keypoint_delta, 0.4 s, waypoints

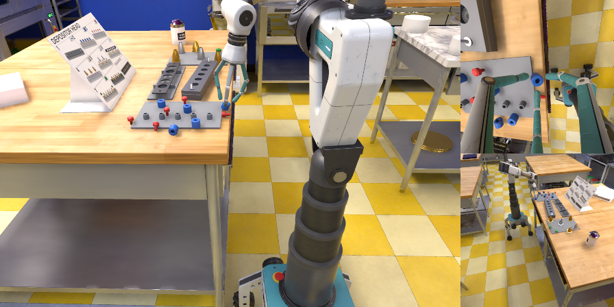R -20 498 1079, -17 99 1, 78 14 -60, 43, tips 0 -28 200, 24 14 200, -24 14 200. Base. Camera 1438, -1 56 83, 100 2 0

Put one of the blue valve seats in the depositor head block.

R497514499498500504505500498t500500500i500500500m500501500 B500499500
